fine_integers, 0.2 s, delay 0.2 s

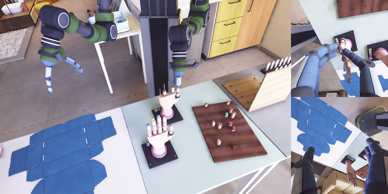R 565 -269 353, -1 0 -100, -94 35 0, 126, tips 0 -75 146, 12 74 147, -12 74 147. L 375 178 210, -9 -1 -100, 99 13 -9, 13, tips 0 16 144, 12 -13 146, -12 -14 146. Base. Camera 1031 237 792, -67 -24 -71, -24 97 -10
56490,-26938,35252,17905,-25737,-4,12610,0,-7487,14558,1152,7365,14673,-1151,7365,14673,37521,17771,21023,-20257,-23136,1072,1289,0,1604,14416,1152,-1346,14574,-1151,-1444,14599,0,0,0

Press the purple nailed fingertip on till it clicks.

56451,-26922,35272,17907,-25740,-1,12610,0,-7483,14560,1151,7360,14675,-1151,7360,14675,36423,17719,20697,-20516,-23431,462,1544,0,1704,14516,1151,-1558,14630,-1152,-1635,14700,5,-4,1
